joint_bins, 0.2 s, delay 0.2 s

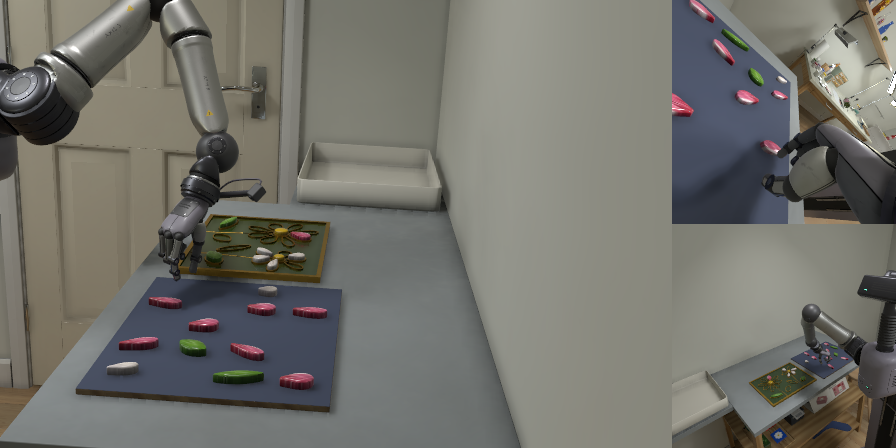R joints 135 15 -60 131 2 -35 121, 102 -418 56, 0 0 -100, -100 9 0, 16, tips 13 20 104, 13 59 105, 5 37 62, -8 34 55. Torso joints 742. Base. Camera -894 -1115 520, 87 38 -30, 42 -91 5

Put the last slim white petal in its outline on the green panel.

138 157 90 131 101 181 90 51 128 128 128 128 128 128 128 128 128 128 128 128 128 128 128 128
